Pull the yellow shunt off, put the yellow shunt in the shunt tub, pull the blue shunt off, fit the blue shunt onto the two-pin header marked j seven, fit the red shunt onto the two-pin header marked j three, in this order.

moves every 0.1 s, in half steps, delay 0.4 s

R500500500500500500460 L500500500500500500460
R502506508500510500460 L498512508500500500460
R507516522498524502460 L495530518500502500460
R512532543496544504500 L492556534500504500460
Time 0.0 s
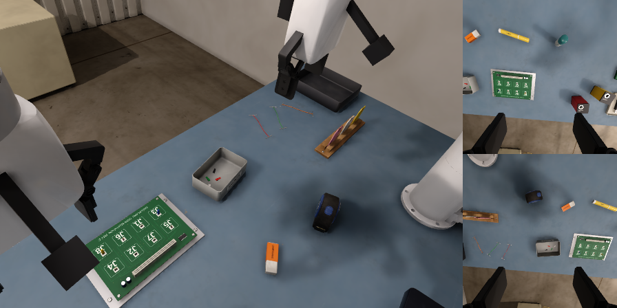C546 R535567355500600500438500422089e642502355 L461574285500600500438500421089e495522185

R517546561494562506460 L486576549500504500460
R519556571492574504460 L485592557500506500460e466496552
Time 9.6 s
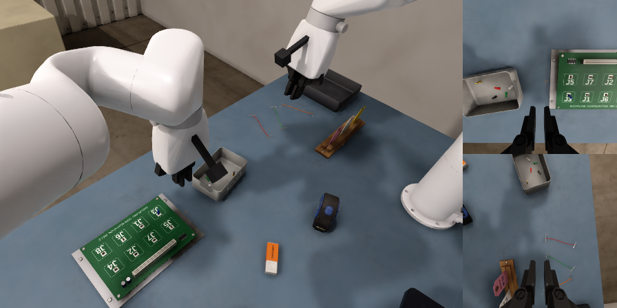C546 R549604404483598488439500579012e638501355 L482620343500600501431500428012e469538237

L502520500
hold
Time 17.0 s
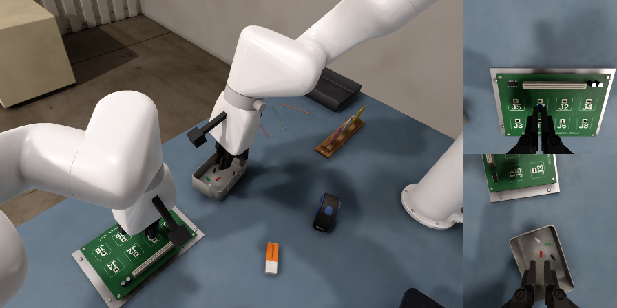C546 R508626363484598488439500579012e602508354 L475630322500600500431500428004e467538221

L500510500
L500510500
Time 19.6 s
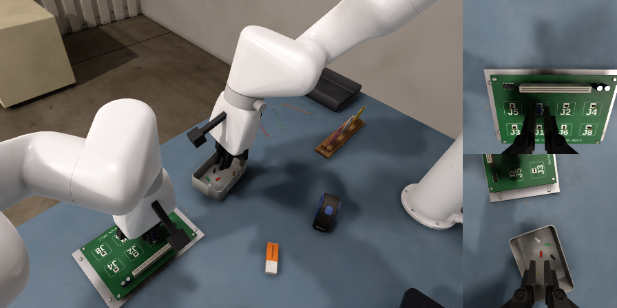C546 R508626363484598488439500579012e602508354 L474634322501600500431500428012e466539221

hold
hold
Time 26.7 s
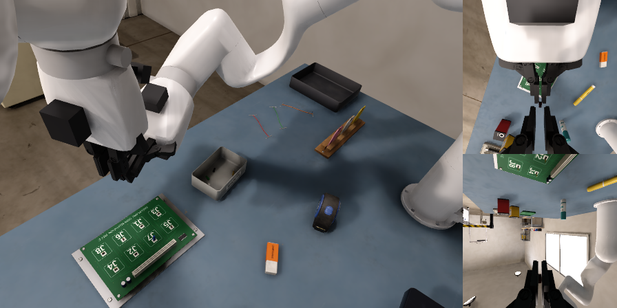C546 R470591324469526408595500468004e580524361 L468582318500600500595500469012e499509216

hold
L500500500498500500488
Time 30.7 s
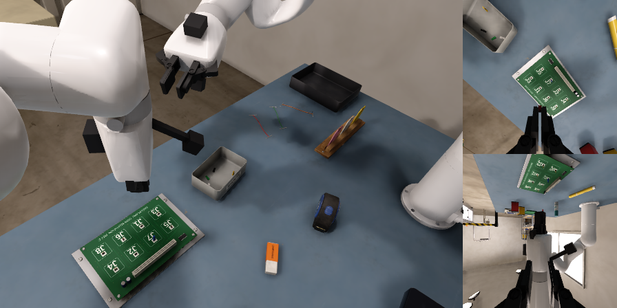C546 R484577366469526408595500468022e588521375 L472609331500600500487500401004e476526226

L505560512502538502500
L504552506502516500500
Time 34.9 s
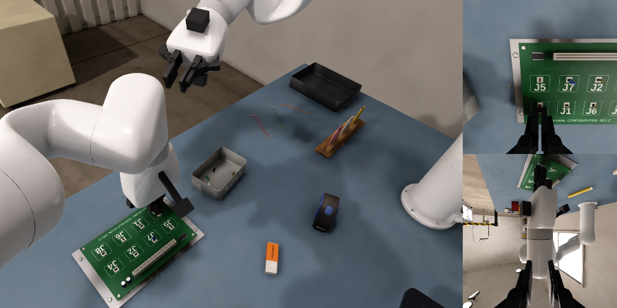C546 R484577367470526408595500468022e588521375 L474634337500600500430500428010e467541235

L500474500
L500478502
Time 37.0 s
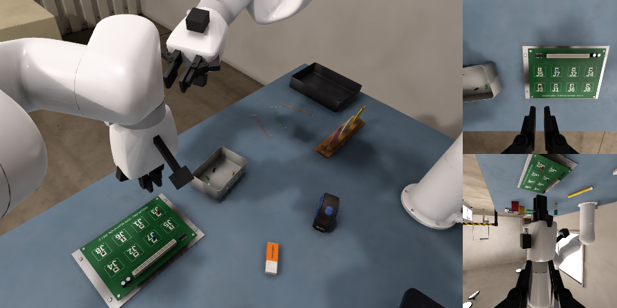C546 R484577367470526408595500468022e588521375 L474612337500600500430500428012e471533231

hold
hold
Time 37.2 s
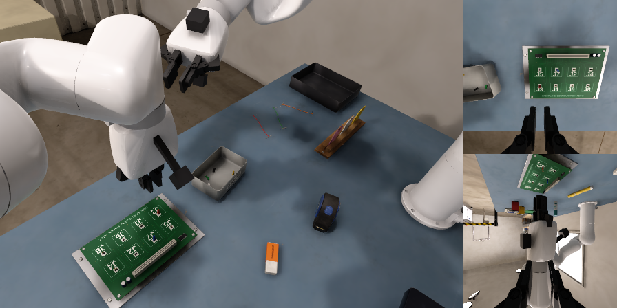C546 R484577367470526408595500468022e588521375 L474613337500600500430500428012e471533231

hold
hold
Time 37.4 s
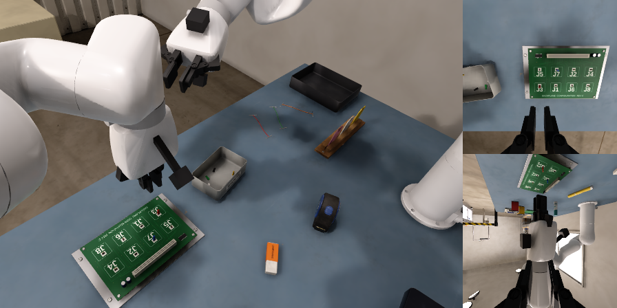C546 R484577367470526408595500468022e588521375 L474613337500600500430500428012e471533231

hold
hold
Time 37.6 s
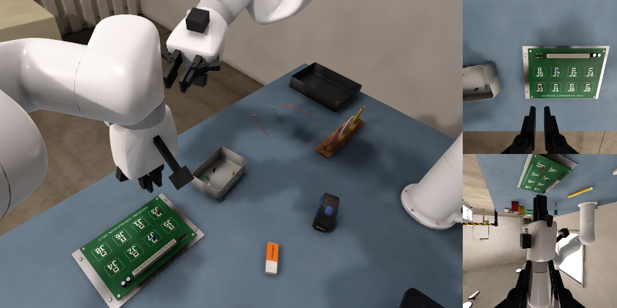C546 R484577367470526408595500468022e588521375 L474613337500600500430500428012e471533231

done
